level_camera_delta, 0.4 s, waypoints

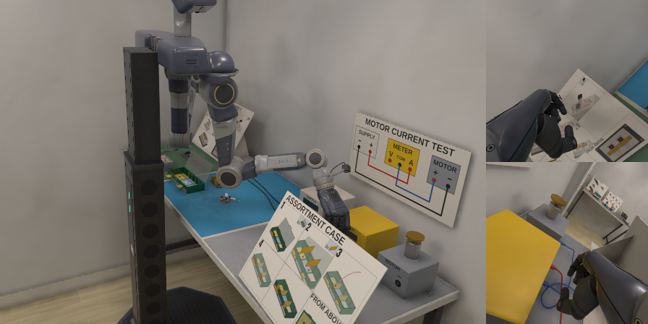R 331 705 1228, 4 100 2, 42 0 -91, 13, tips 17 27 107, 17 67 108, 6 43 74, -10 40 65, -22 39 60. L -84 549 2072, 15 94 31, -89 26 -37, 12, tips 17 -28 106, 17 -66 108, 6 -43 74, -10 -41 66, -22 -39 59. Base. Camera 811, 2 36 93, 100 -4 0

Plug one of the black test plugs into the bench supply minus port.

R495441517494477493499t501499500i500500500m500500500r500500500l501500500 L500500500500500500501t500501501i500499500m500500500r500500500l500499499 B500500500
